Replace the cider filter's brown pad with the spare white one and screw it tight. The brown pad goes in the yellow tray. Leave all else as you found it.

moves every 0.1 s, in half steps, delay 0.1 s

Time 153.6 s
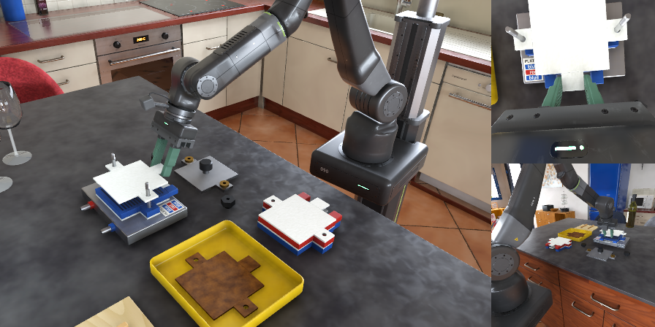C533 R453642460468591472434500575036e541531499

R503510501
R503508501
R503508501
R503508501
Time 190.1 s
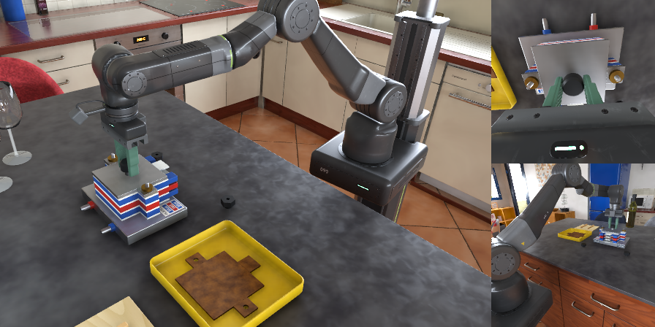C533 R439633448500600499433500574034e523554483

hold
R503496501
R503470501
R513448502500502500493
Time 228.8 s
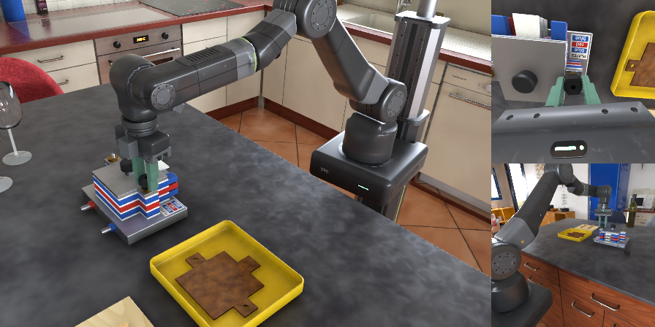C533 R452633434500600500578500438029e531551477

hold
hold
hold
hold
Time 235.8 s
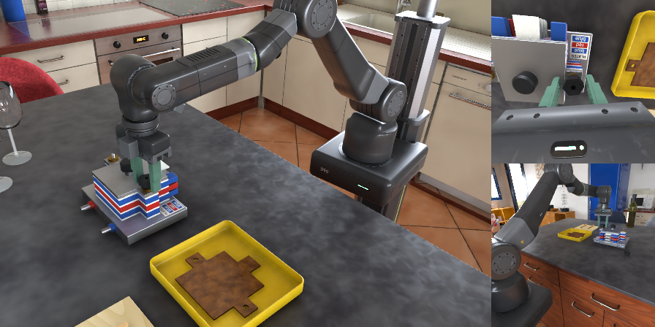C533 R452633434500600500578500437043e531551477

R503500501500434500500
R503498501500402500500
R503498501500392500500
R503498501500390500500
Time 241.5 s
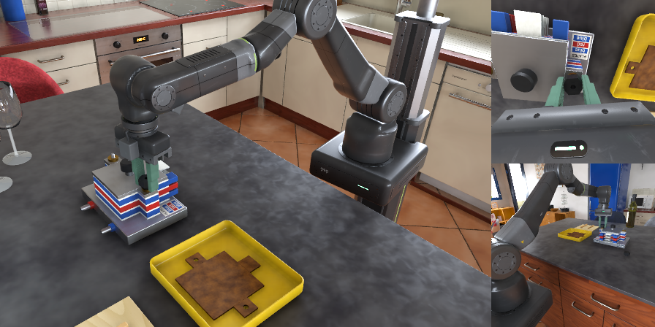C533 R452634434500600500581500441029e531551477

hold
hold
hold
hold
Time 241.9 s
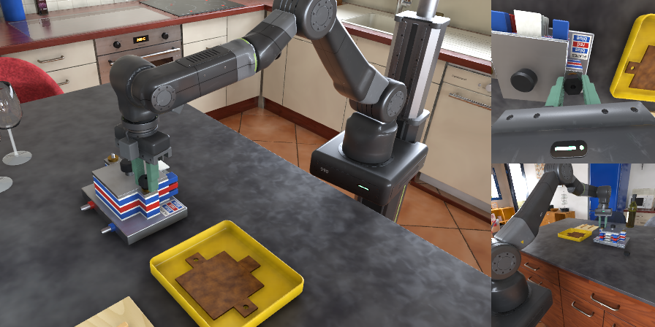C533 R452634434500600500581500441029e531551477

hold
R503498501500500500514
hold
hold
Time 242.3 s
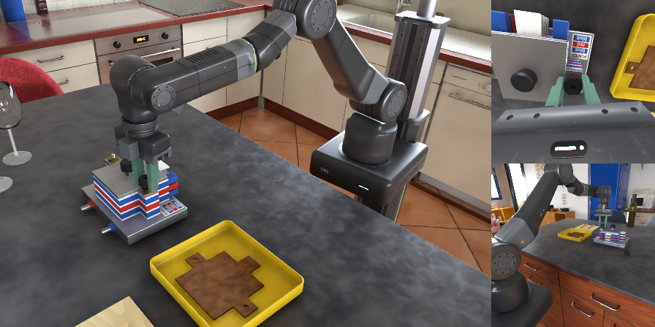C533 R452634434500600500581500441029e531551477

hold
hold
R503498501500478500500
R502498504500442500500
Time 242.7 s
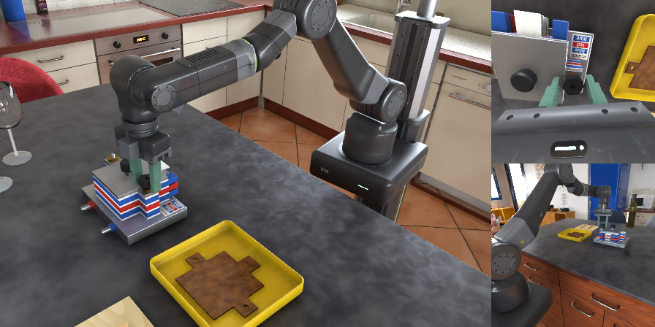C533 R452634434500600500581500441043e531551477

R502498504500416500500
R503498501500408500500
R503498501500408500500
R503498501500408500460
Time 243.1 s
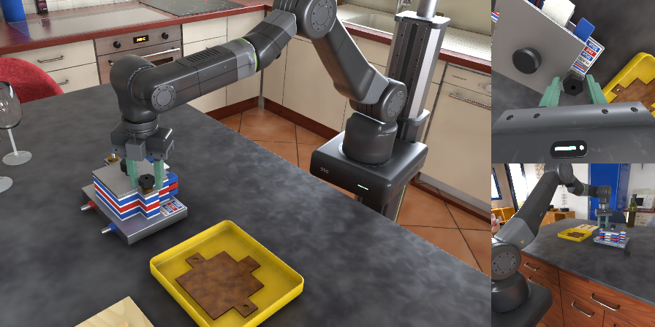C533 R452633434500600500600500491043e531551477

R503498501500432500460
R503498501500468500460
hold
R504498503500500500471
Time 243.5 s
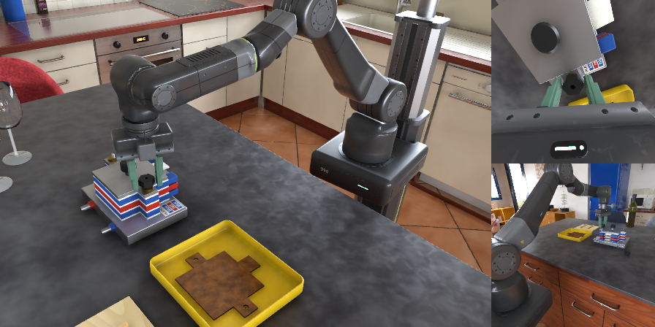C533 R452633434500600500592500539030e531551477

hold
hold
R504498503500510500500
R504498503500526500500
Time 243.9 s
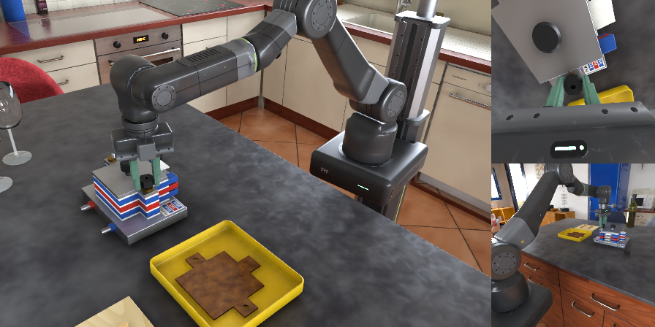C533 R452633434500600500592500539029e531551477

R504498503500536500500
R504498503500540500500
R504498503500536500500
R504498503500526500500
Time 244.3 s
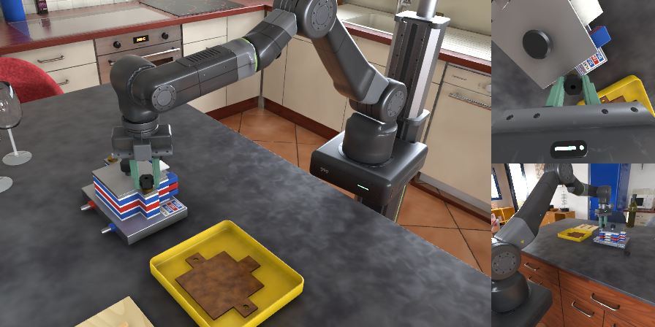C533 R452633434500600500599500516029e531551477

R504498503500518500500
R504498503500516500500
R504498503500516500500
R504498503500516500500
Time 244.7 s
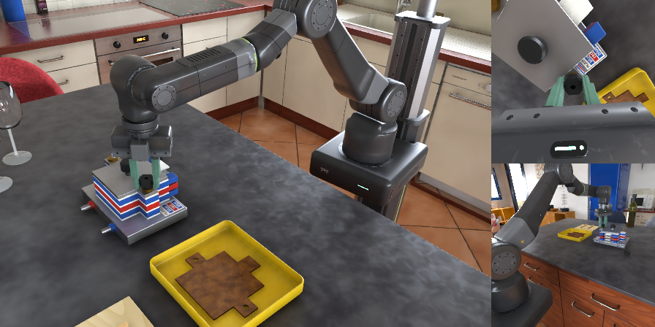C533 R452633434500600500600500505029e531551477

R504498503500514500500
hold
hold
hold
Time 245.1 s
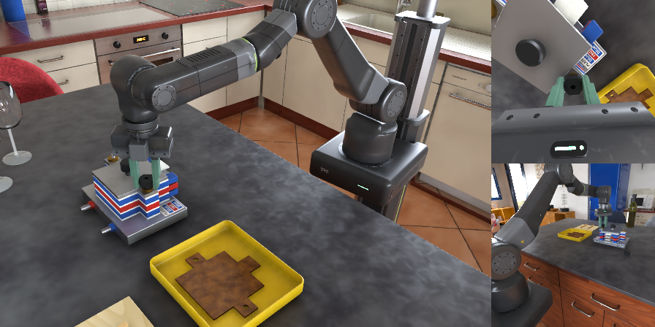C533 R452633434500600500600500500029e531551477

hold
R504498503500506500500
R504498503500518500500
R504498503500532500500
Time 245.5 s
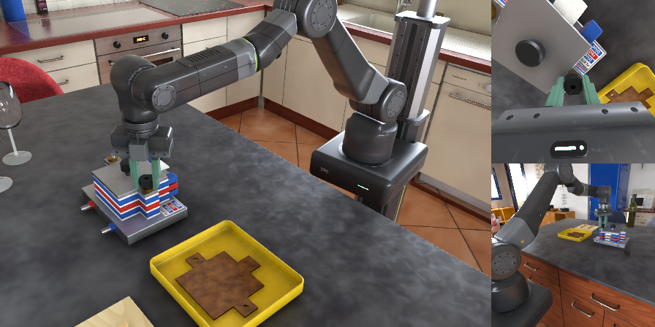C533 R452633434500600500600500497029e531551477

R504498503500540500500
R504498503500542500500
R504498503500540500500
R504498503500538500500
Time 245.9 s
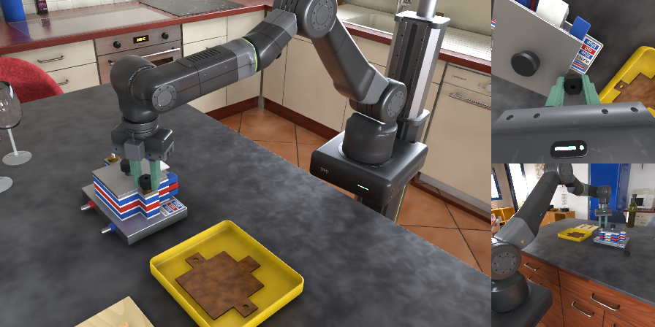C533 R452633434500600500596501472029e531551477

R504498503500526500500
hold
hold
R504498503500506500514
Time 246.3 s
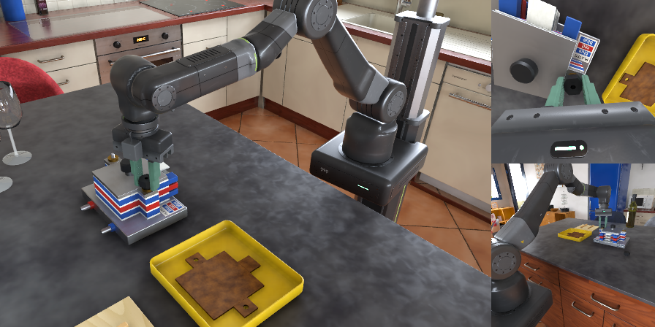C533 R452633434500600500591501460029e531551477

hold
hold
hold
hold
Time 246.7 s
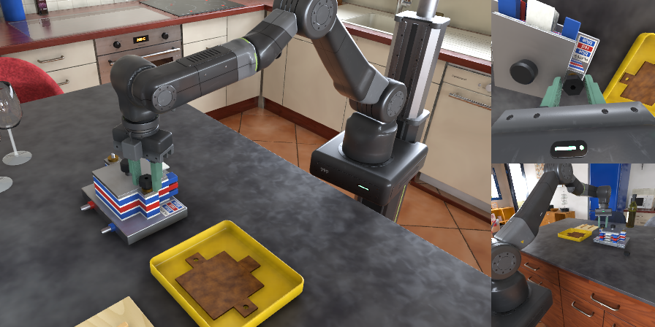C533 R452633434500600500591501458043e531551477

hold
R502498499500494500500
R502498499500460500500
R503498501500426500500
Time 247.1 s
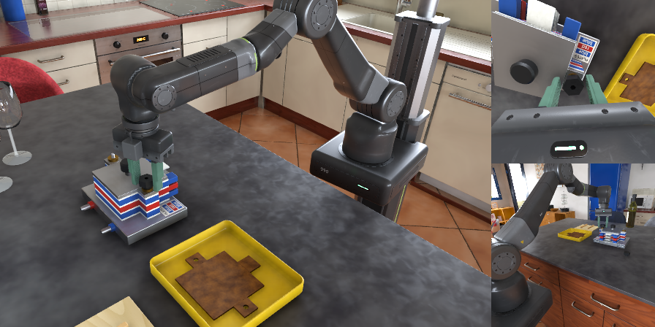C533 R452633434500600500593500463043e531551477

R501498502500410500500
R501498502500408500500
R503498501500408500500
R503498501500414500460
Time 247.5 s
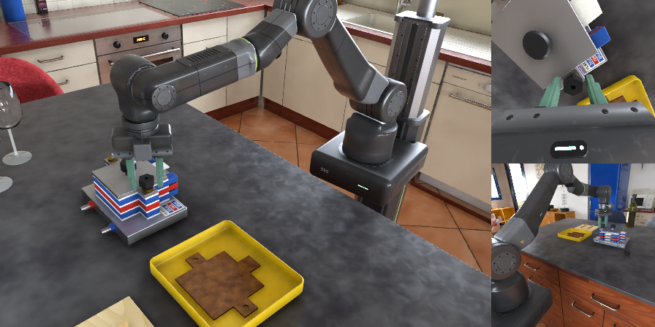C533 R452633434500600500596500528043e531551477

R503498501500446500460
R503498501500480500460
hold
R503498501500500500460
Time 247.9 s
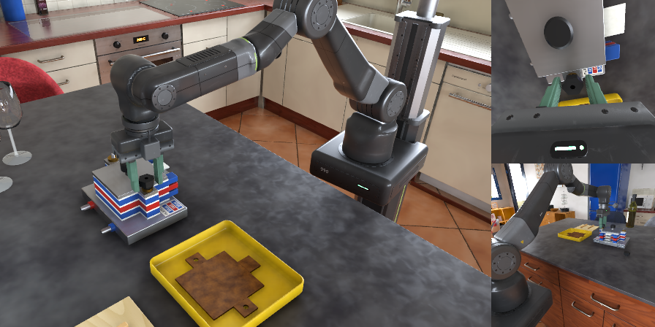C533 R452633434500600500582500558031e531551477

hold
R504498503500504500500
R504498503500516500500
R504498503500532500500
